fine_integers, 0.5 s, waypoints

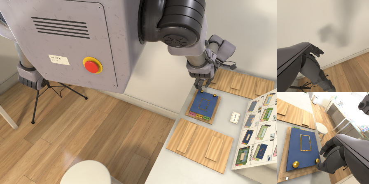R 435 -340 810, 0 0 -100, -67 74 0, 25, tips 15 27 124, 22 67 125, 5 67 125, -11 40 66, -27 38 59. L 487 386 893, 0 0 -100, -100 0 0, 96, tips 15 12 123, 26 -105 124, 5 -106 125, -16 -106 122, -40 -102 103. Base. Camera -405 -270 1619, 65 23 -73, 29 -96 -5
43537,-33995,80998,-11239,29325,39,2500,1521,2689,12447,2224,6690,12545,500,6687,12540,-1127,3971,6621,-2714,3806,5920,48695,38579,89265,-22214,22206,-37,9600,1503,1201,12308,2592,-10547,12442,500,-10623,12529,-1612,-10635,12168,-3973,-10205,10317,0,0,0

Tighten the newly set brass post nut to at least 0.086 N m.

43533,-33984,78224,-11242,29321,32,2331,1521,2789,12447,2224,6590,12545,500,6587,12540,-1127,4071,6621,-2714,3706,5920,48704,38589,89274,-22220,22207,-39,9600,1500,1195,12310,2592,-10540,12445,500,-10616,12531,-1612,-10634,12168,-3972,-10201,10319,20,5,-3
